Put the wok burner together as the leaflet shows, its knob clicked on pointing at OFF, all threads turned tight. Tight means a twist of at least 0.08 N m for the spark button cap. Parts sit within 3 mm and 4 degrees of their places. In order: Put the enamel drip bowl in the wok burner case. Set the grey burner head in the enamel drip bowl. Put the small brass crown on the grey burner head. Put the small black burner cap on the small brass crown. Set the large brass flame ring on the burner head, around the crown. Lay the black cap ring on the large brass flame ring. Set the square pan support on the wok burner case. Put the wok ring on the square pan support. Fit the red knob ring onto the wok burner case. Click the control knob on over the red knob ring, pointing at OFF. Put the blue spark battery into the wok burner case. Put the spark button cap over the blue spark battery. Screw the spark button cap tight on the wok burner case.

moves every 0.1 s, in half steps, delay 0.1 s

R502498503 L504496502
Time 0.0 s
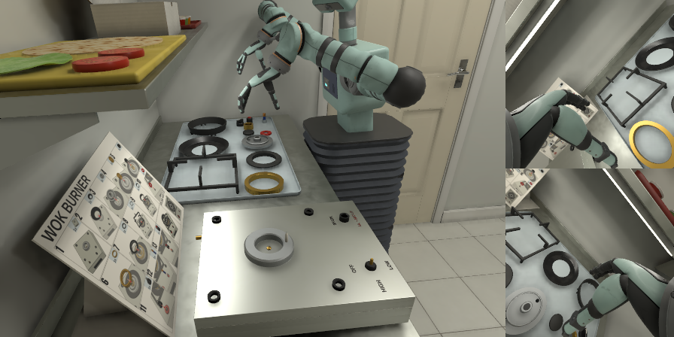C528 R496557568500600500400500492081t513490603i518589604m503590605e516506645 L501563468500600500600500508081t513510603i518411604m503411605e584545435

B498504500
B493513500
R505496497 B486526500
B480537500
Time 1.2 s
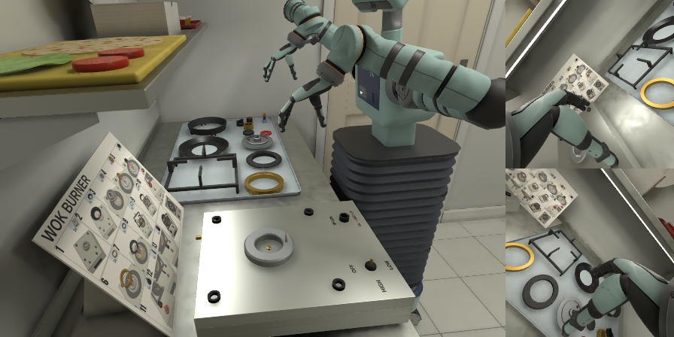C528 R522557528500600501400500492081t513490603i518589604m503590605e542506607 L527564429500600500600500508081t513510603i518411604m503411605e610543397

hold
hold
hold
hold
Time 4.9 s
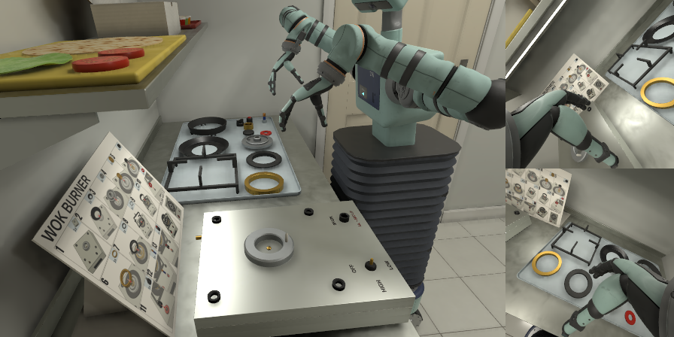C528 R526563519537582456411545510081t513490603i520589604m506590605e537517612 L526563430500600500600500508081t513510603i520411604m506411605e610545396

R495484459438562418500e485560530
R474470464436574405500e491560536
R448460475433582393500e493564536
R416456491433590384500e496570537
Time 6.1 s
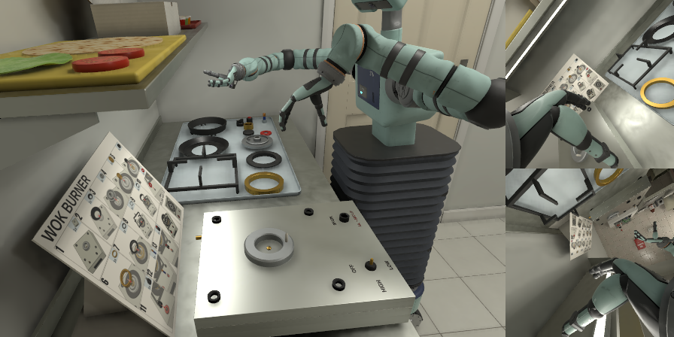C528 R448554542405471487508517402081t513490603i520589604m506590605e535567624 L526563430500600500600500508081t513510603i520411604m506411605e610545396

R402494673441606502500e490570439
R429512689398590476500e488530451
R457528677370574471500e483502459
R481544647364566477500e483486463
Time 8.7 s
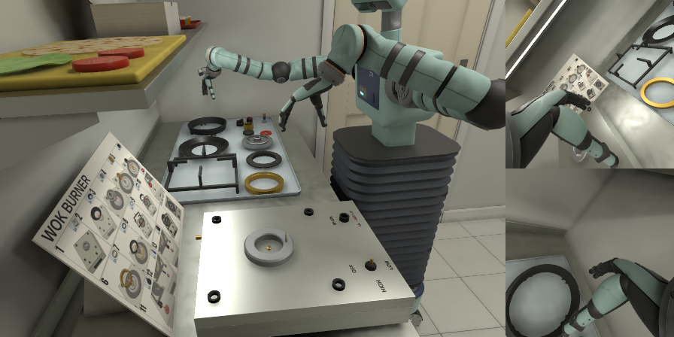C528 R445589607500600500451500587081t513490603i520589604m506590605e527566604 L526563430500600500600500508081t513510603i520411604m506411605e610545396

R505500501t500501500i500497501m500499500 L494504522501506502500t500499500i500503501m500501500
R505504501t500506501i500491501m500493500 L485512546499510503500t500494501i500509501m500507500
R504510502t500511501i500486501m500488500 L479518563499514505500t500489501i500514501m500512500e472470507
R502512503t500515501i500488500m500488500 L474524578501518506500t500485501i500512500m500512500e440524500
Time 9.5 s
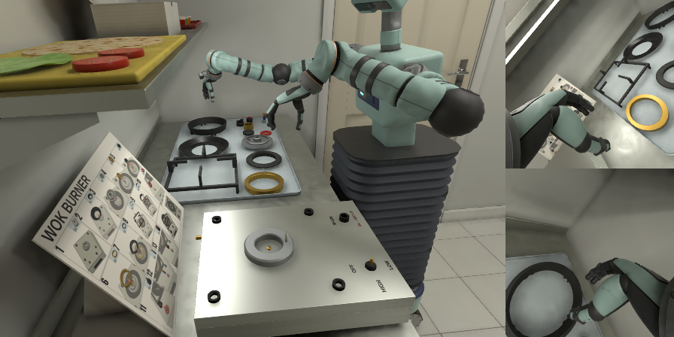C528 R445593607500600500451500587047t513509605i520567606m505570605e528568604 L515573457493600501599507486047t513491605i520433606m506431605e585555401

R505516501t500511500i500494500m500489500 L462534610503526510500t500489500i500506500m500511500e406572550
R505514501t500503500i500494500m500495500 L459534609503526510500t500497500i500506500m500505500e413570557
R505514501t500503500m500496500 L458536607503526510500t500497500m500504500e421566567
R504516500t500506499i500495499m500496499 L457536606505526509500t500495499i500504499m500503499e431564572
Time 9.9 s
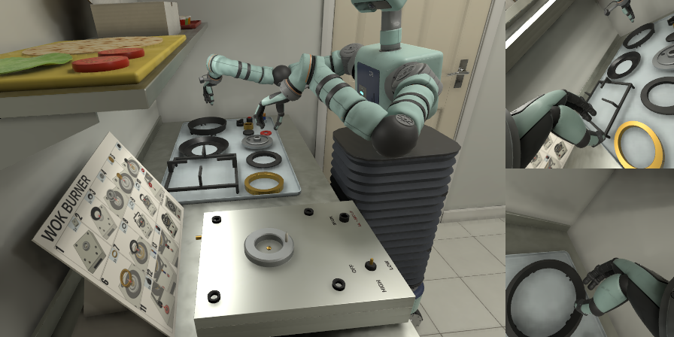C528 R445597607500600500451500587026t513519605i520558606m505558605e529571605 L505582481488599504593513467027t513481605i520442606m505442605e565569413

R504514500t500501500i500499500m500499500 L457536606505526509500t500499500i500501500m500501500e440560576
R504514500t500501500 L459538605505526509500t500499500e448556579
R504514500t500499500m500501500 L459536605505526509500e457550581
R504516500 L458536603507526508500e462544582
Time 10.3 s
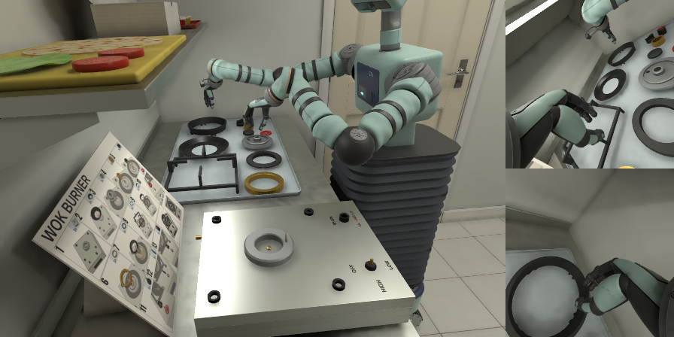C528 R445602607500600500451500587022t513522604i520556606m505557605e529572605 L495590505484598509584519449023t513478605i520444606m506443605e553580430

R504516500 L458536603507526508500e468538584
R504516500 L456538604507524508500
R504514500498498501500 L455538602507524508500
R504514500 L457538601507526508500
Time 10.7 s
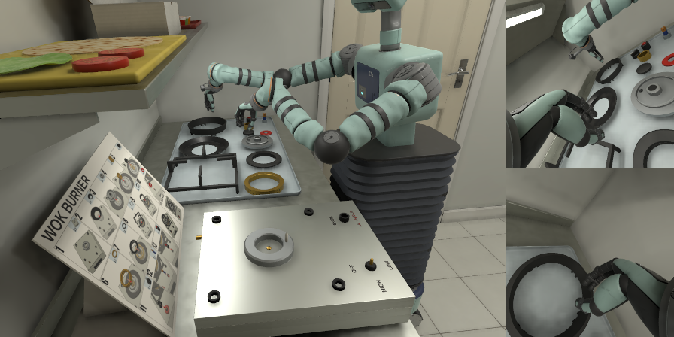C528 R445606607500600500450500587022t513522604i520556606m505557605e530575605 L485599529482597516571524434023t513478605i520444606m506443605e546585449

R504514500500500500500 L457536601508526507500
R503514498 L456536600508524507500
R503512498 L458534591507522505500
R504510500 L463530579507518505500
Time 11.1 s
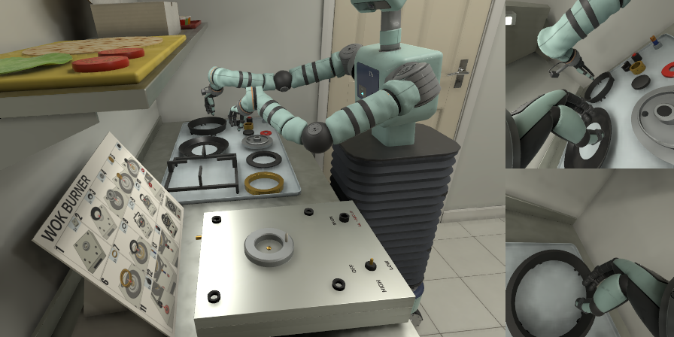C528 R445610607500600500450500587022t513522604i520556606m505557605e530576605 L475607552482595524556530422023t513478605i520444606m506443605e541584471

R504506500 L472522560507514505500
R505504497 L481514539506510503500
R505500497 L489508518
hold
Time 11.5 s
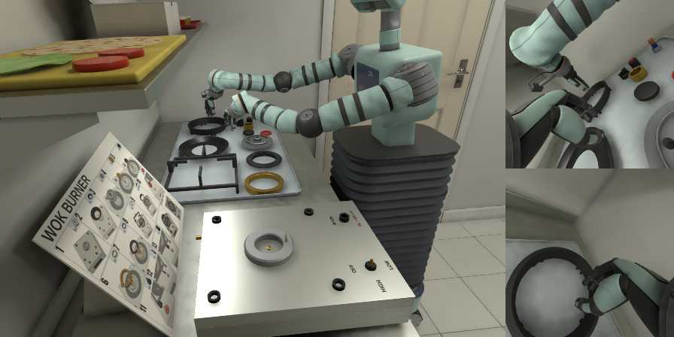C528 R445612607500600500450500587022t513522604i520556606m505557605e530577605 L470612566483594529546534418023t513478605i520444606m506443605e541581485

hold
L501496495500500500500
L502496496
hold
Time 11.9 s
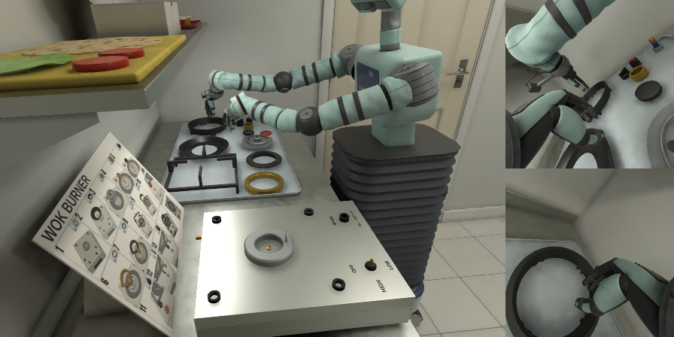C528 R445612607500600500450500587022t513522604i520556606m505557605e530577605 L469612566483594530546534418023t513478605i520444606m506443605e541581485

hold
hold
R505494497
R506494494 L508494493
hold
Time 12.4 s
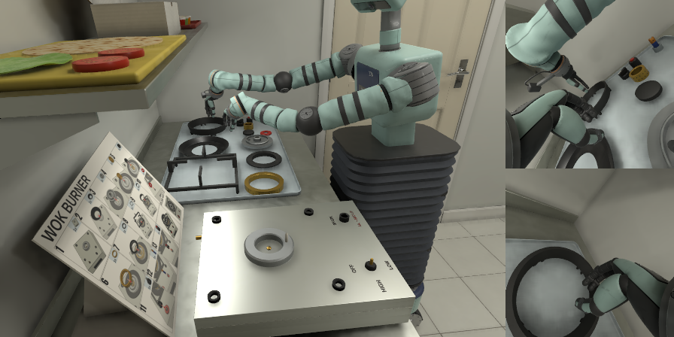C528 R445612607500600500450500587022t513522604i520556606m505557605e531577605 L470612565483594530546534418023t513478605i520444606m506443605e541581484

L505494497
hold
hold
hold
B500498505
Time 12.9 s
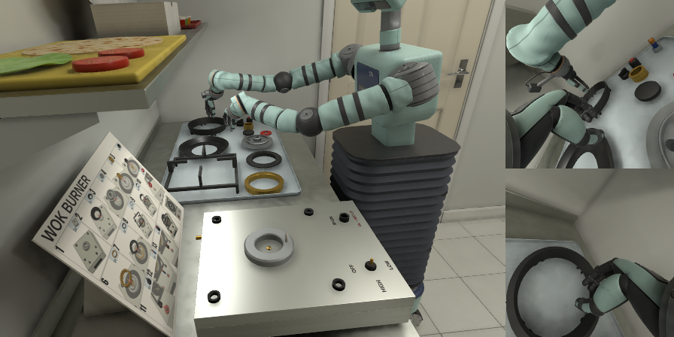C528 R446612607500600500450500587022t513522604i520556606m505557605e531577605 L470612565483594530546534418023t513478605i520444606m506443605e541581484

B500491518
R503496498 B500482535
B500474549
B500469558
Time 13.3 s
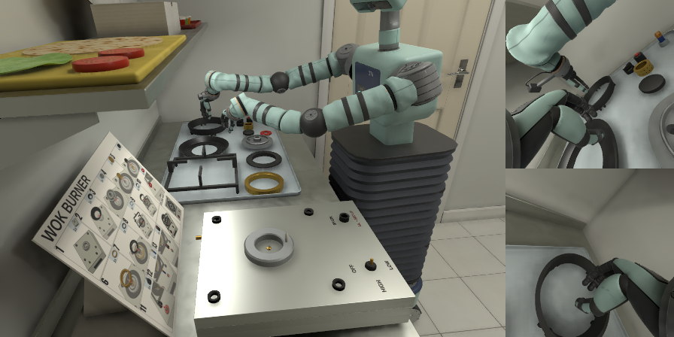C528 R438612595500600500442500581022t513522604i520556606m505557605e523577602 L467612556480594528554534423023t513478605i520444606m506443605e546581483

B501467563
B501467564
B501470558
B501476548
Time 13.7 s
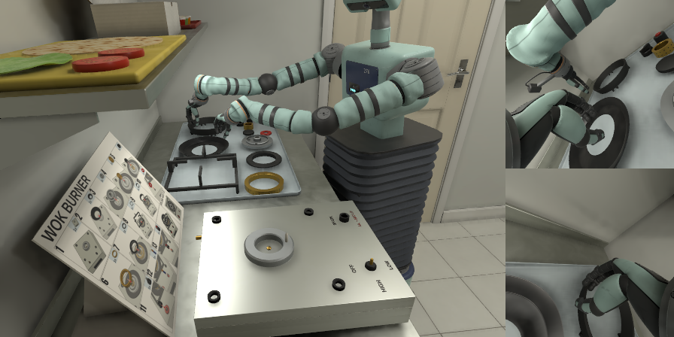C528 R427612575500600500428500569022t513522604i520556606m505557605e509576596 L462612542475594524568534435023t513478605i520444606m506443605e554581484

B500483533
B500492517
L508494498
hold
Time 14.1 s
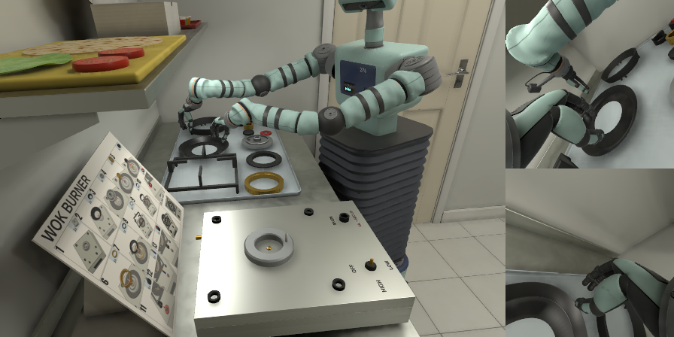C528 R424612566500600500423500564022t513522604i520556606m505557605e505577593 L462612535474594522572534439023t513478605i520444606m506443605e557581483

hold
hold
hold
hold
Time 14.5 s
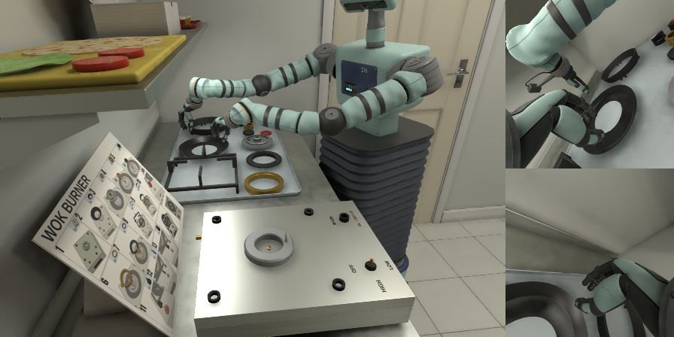C528 R425612566500600500423500564022t513522604i520556606m505557605e505577594 L462612535474594522572534439023t513478605i520444606m506443605e557581484

hold
hold
R504508500 L503508498
R503522501 L502520499
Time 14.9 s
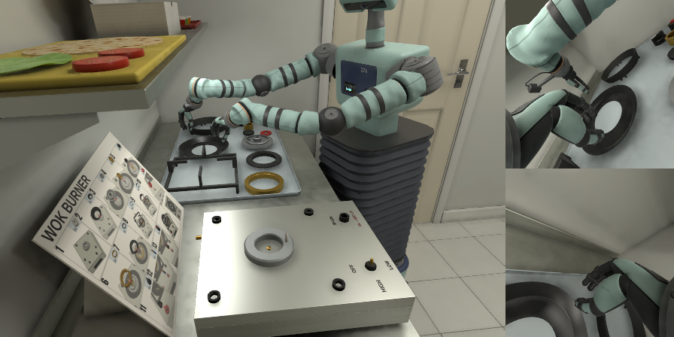C528 R425613566500600500423500564022t513522604i520556606m505557605e505577594 L462613535474594522572534439023t513478605i520444606m506443605e557581484

R501538502 L502534499
R502546503 L502544499
R503542501 L502544499
R504532500501502502500 L503538498
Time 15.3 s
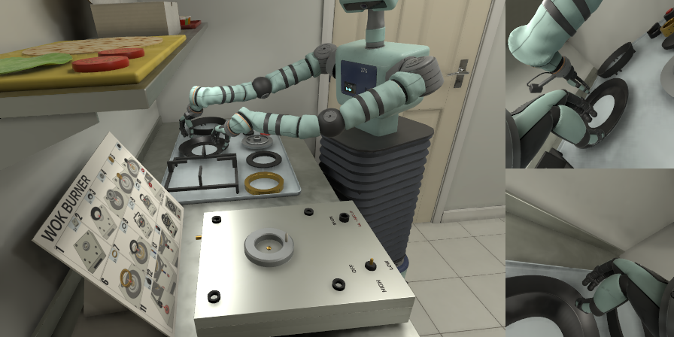C528 R424623567500600500423500564022t513522604i520556606m505557605e506579592 L461622535474594522572534439023t513478605i520444606m506443605e558584488

R506522499 L504526500
R504512500 L504514500
R504504500 L506504499e498494504
L506500499e496492498
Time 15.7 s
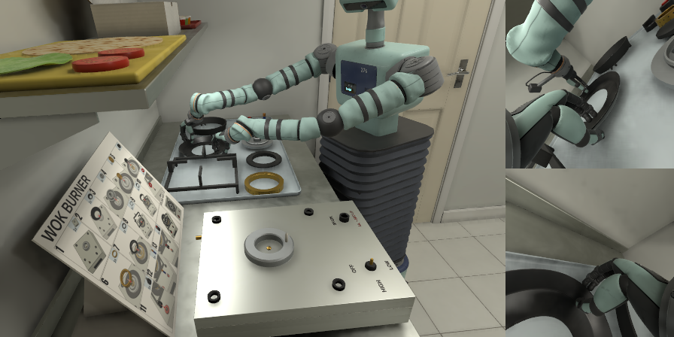C528 R424627567500600500424499565022t513522604i520556606m505557605e507580591 L461627535474594522572534439022t513478604i520444606m506443605e558585490

Le497494502
hold
hold
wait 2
R506496499t500505500i500494500m500495500 L505496497t500496500i500506500m500505500
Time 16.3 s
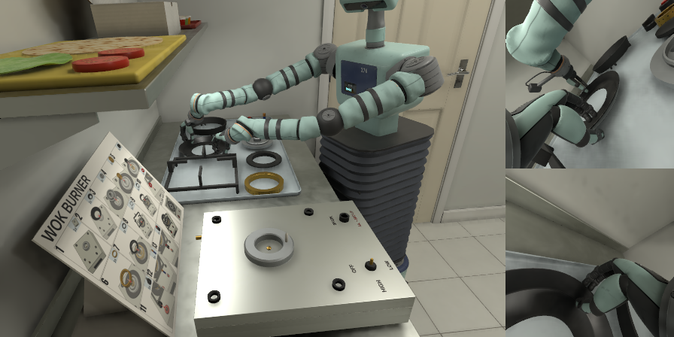C528 R424627567500600500424499565022t513522604i520556606m505557605e507580591 L461627535474594522572534439022t513478604i520444606m506443605e557584490

hold
R506496499i500494499m500495500 Lt500496500i500506500m500505500
Rt500504500m500496500 Lt500496500m500504500
Rt500503499i500497499m500498499 Lt500496499i500504499m500503499
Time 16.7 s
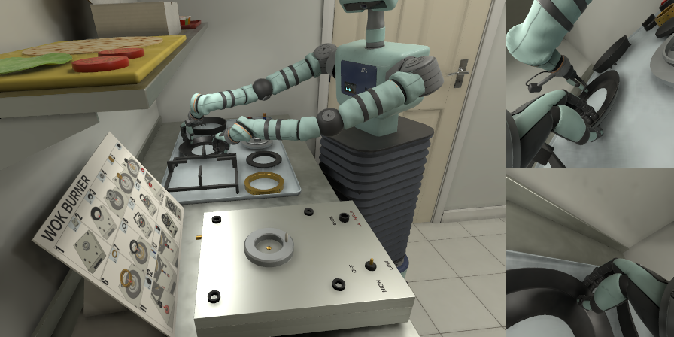C528 R424627566500600500424500565011t513527604i520550605m505551605e507580591 L461627535474594522572534439011t513473604i520450606m506449605e557584490

Rt501516494i499491497m499493496 Lt501485495i499508497m499508497
Rt500501500i500501500m500499500 Lt500499500i500501500m500501500
Rt501510497i499496499m500495499 L506496499t500493498i499504499m500504499
Rt503520491i498490496m500490496 Lt502485494i498509497m500506497
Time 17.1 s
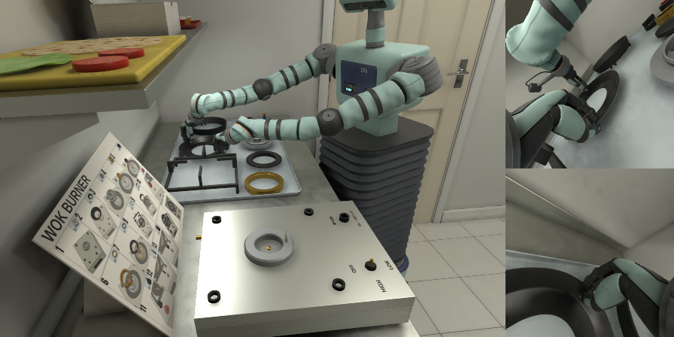C528 R424627566500600500424500565003t513533603i520548604m505548604e507580591 L461627535474594522572534439002t513468603i519454605m505453604e557584490

Rt504525487i497486494m499487493 Lt503475486i497514493m499512493
Lt503475486
Rt503525487i498486494m498487493 Lt504475486i498515493m499513493
Rt504524487 L506494499t504475486
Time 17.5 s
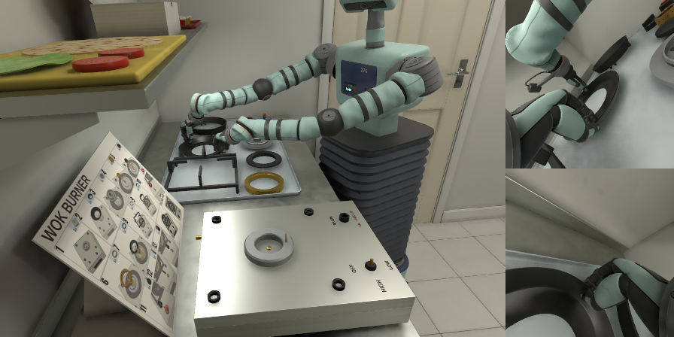C528 R424627566500600500424500565000t513535602i518546604m506546604e507580591 L461627535474594522572534439000t513466603i517455604m505454604e558584490

R504494500
R504492500 L505492497t503474486i496513494
R504490500 L505490497
R505484501 L506484499
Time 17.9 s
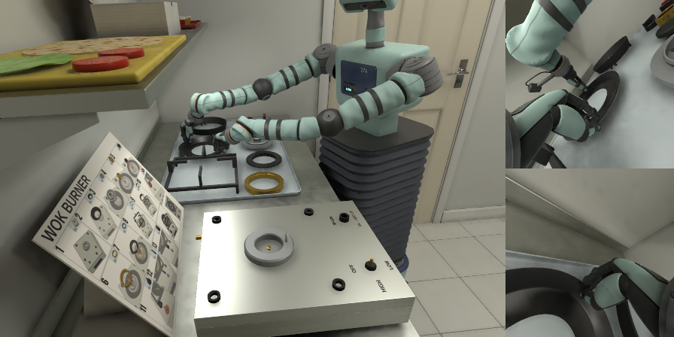C528 R424627566500600500424500565000t514535602i521546604m508546604e507580591 L461627535474594522572535439000t514467603i523457604m504456603e558584489

R505476501 L508476498
R505464501 L508464498t502473485m500510495
R505448501 L507450500
R508428498 L511428496
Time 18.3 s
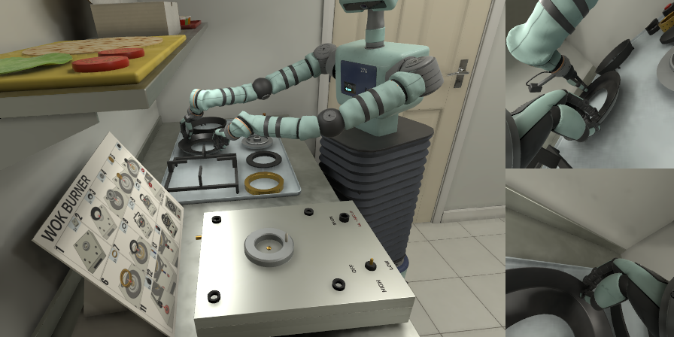C528 R424620566500600500424500565000t514535602i521545604m508546604e506579592 L461620535473594522572535440000t514467603i523457604m505456604e557583486

R513406490500498500500 L517408490500500500500
R531408466501494502500m496487492e496482493 L538410471500496500500
R558434432501488502500 L569434444499490498500t502473485i493513493
R577458409501486502500 L591460426499488498500
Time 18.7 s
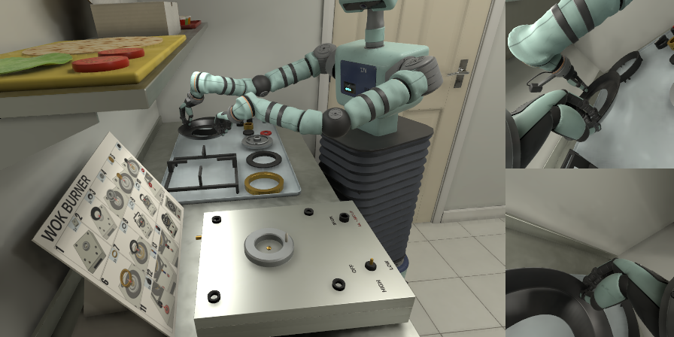C528 R431604558500600499421500561000t514535603i521545604m508546604e506578591 L469603529472594521574535443000t514466603i522457604m505455604e561580469

R583472401503486501500 L601478418502486499500
R585480400502484499500 L601484418501486497500
R583482401500484500500e527516438 L597486420501486497500
R583482401501486502500e528508437 L595486421501486497500
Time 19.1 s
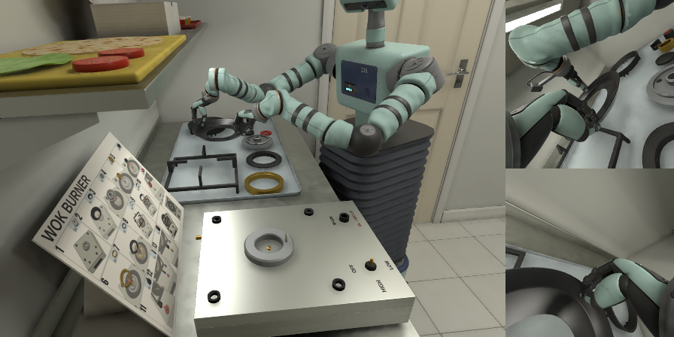C528 R448600536500600499415500552000t514535603i521545604m508546604e512584579 L489599511469593518580536452000t514466603i519456604m505455604e578585448

R583482401501486502500 L596486423498486497500
R583482401500484500500 L596484423498486497500
R584482402500484500500 L595484421501486497500
R578482408501486502500e536484438 L588486428501488497500
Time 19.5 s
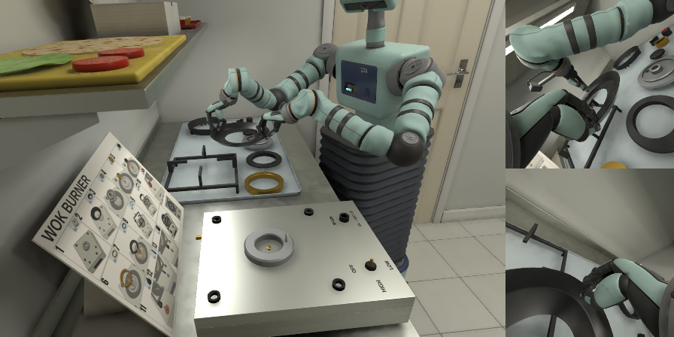C528 R466597514500600499409501542000t514535603i521545604m508545604e521585563 L510596493467593515585536461000t514466603i519456604m505455604e599584432

R571484419501488502500e526476450 L578486439498490497500
R556486437501490502500t503524487m496486491e515474466 L562488452498490497500
R541488455500492500500e504474479 L545492467499492498500
R525492476500494500500e498482489 L526494480
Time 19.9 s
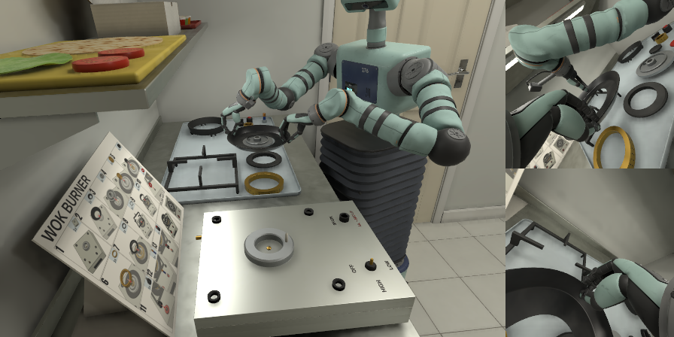C528 R479594498500600500406500535000t514535603i521545604m507545604e525581555 L524595481467593512588536468000t514466603i519456604m505455604e616579425

R509494492
hold
L502496503
hold
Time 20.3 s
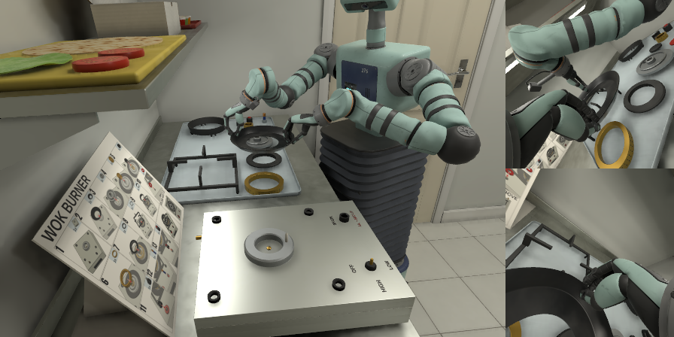C528 R480594497500600500406500534000t514535603i521545604m506545604e525580554 L525595480467594512588535468000t514466603i519456604m505455604e618578425

B500502499
B501506498
B502513496
R503496501 B504521493
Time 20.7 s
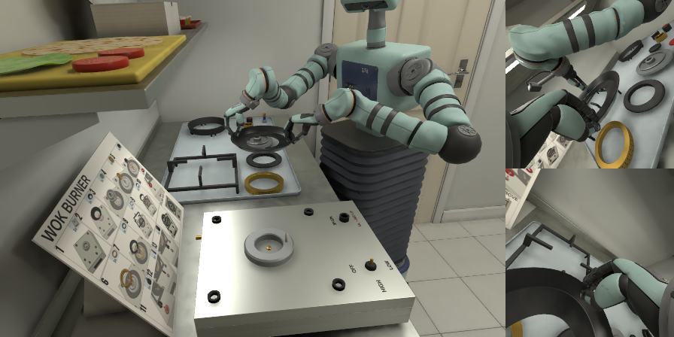C528 R480594496500600500406501535000t514535603i521545604m506545604e526580552 L526594479467594512588535467000t514466603i519456604m505455604e618578422

B505528491
B506534489
B507540487
B508546485
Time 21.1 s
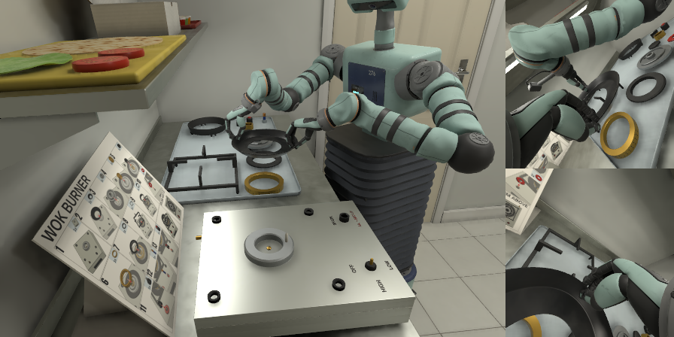C528 R482594485500600500407500538000t514535603i521545604m506545604e530580540 L527594467467594513587535464000t514466603i519456604m505455604e617578407

B508551483
B509555481
B511559480
B511563480
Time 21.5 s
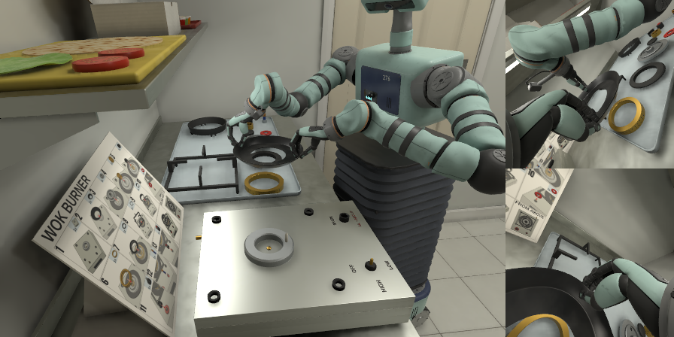C528 R485594470500600500410500543000t514535603i521545604m506545604e535580522 L528594448468594515584535459000t514466603i519456604m505455604e615578384

B511566479
B512568478
Rt504523488i495487493 B513569477
B513569477
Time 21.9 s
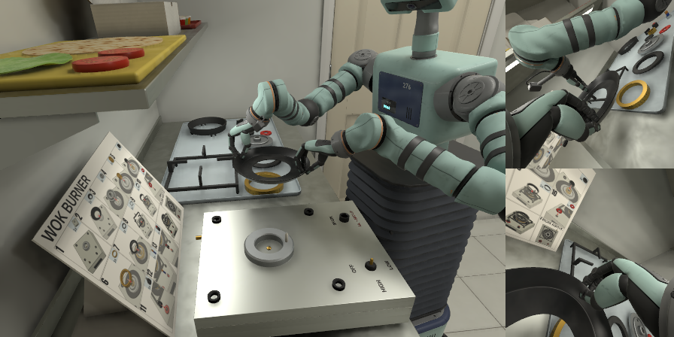C528 R486594449500600500413500549000t513535603i519545604m506545604e540580497 L528594425469594517581535454000t514466603i519456604m505455604e611578355

B513569477
B512568477
B512567478
B511564479
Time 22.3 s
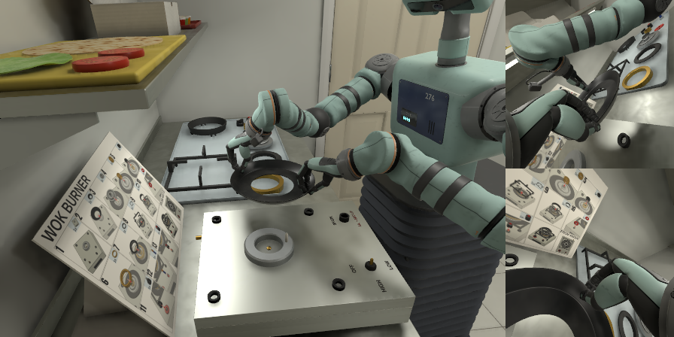C528 R486594428500600500416500555000t512535603i515545604m506545604e544580473 L526595401470594519578535448000t514466603i519456604m505455604e604578326

B511561480
Ri502486493 L501496506499500498500 B510558481
B509553482
B508548484
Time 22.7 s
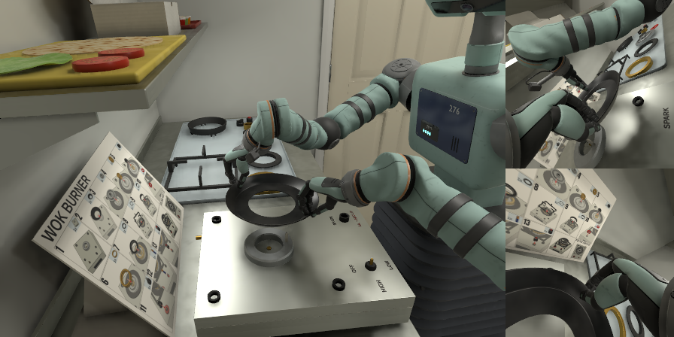C528 R485594410500600500420500560000t512535603i515545604m506545604e545580452 L524595381472594521575535444000t514466603i519456604m505455604e596578302

B508543486
B507537488
B505531490
B504525492
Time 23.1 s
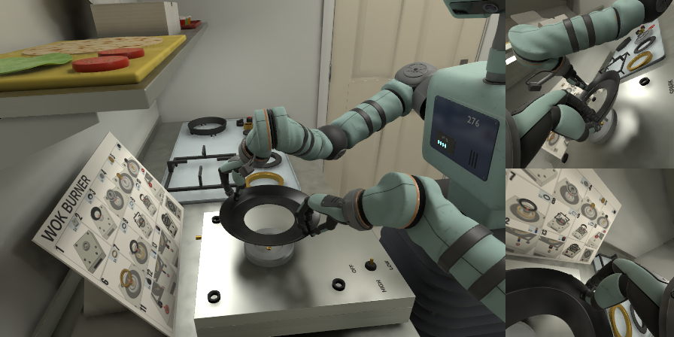C528 R484594399500600500422500563000t512535603i515545604m506545604e546580439 L521595368473594522573535441000t514466603i519456604m505455604e591578286

Rt505523488i502485493m498485490 B503518494
B502510496
hold
hold
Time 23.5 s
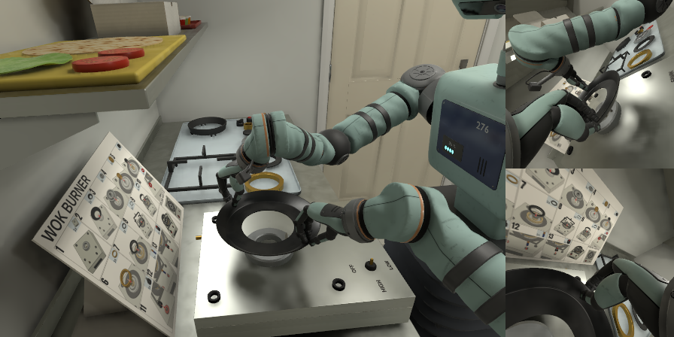C528 R483594395500600500423500564000t512535603i515545604m506545604e546580434 L520595364473594523572535440000t514466603i519456604m505455604e588578281

hold
hold
hold
Rt504523488
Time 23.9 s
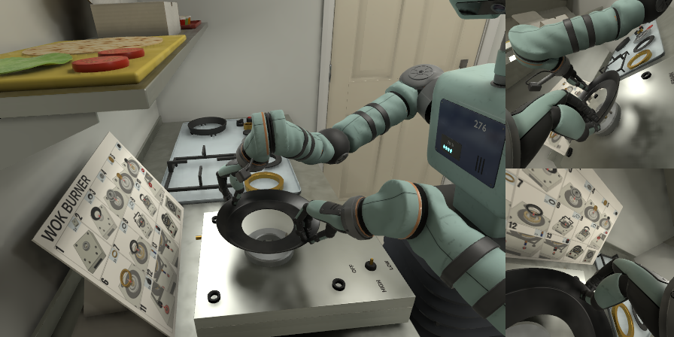C528 R484594396500600500423500564000t512535603i515545604m506545604e546580434 L520594365473594522572535440000t514466603i519456604m505455604e589578281

hold
hold
hold
Lt502473485i497513494
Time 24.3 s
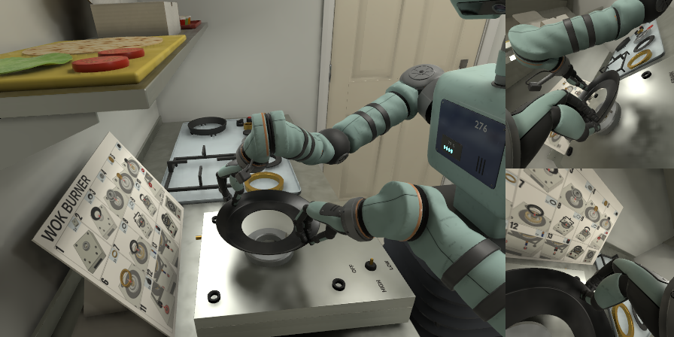C528 R483594396500600500423500564000t512535603i515545604m506545604e546580434 L520595365473594522572535440000t513466603i519456604m505455604e589578281

hold
hold
Rt503522489i501485492m498484489 Li494511494
R504498502500500500500 L503498501500500500500
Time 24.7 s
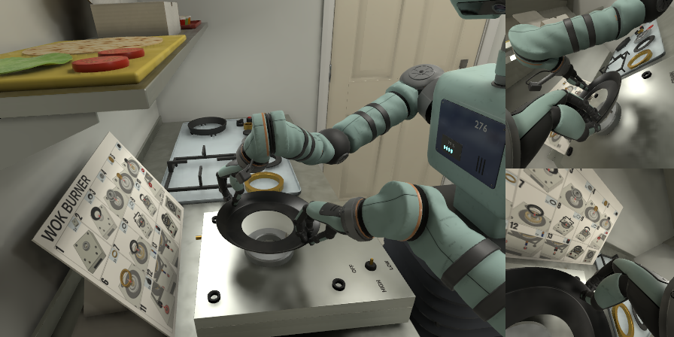C528 R484594396500600500423500564000t512535603i516545604m506545604e546580434 L520595365473594522572535440000t513467603i523457604m505455604e589578281

R503508498i500487493 L503506498
R503518494499500498500i498491496 L503516494497500499500
R503524494 L502522492496500498500
R502528496i499488494 L502526496
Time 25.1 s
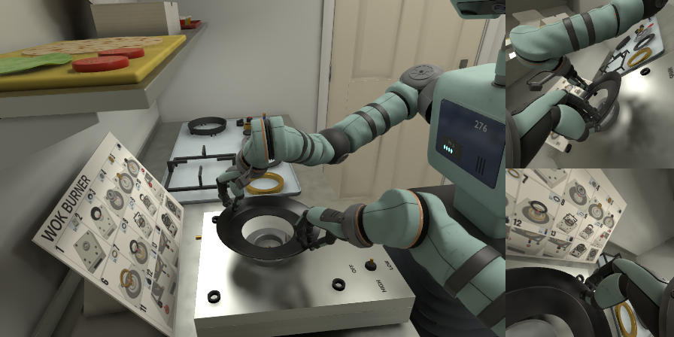C528 R484599394502600499423502564000t513535602i518545604m506545604e546580434 L520598363473594522572535440000t513467603i523457604m505455604e591579281

R503522501 L503522501t503472484i493512494m499510495
R504512502 L503512501
R504504502i500486493 L504504502
L504500502
